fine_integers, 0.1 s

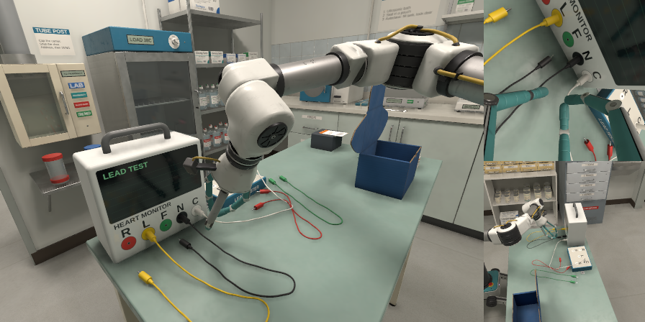R 669 -65 77, 55 -10 -83, 35 -88 33, 20, tips 0 -35 199, 6 3 200, -6 3 199. Base. Camera 291 231 387, 65 -67 -36, -73 -68 -4
66855,-6511,7698,27287,6425,7821,1990,0,-3523,19927,623,329,19963,-599,317,19938,0,0,0

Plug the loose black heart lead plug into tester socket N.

65814,-2000,4951,29377,1644,7796,1945,0,-3464,19880,576,318,19949,-515,250,19898,-4,-5,0
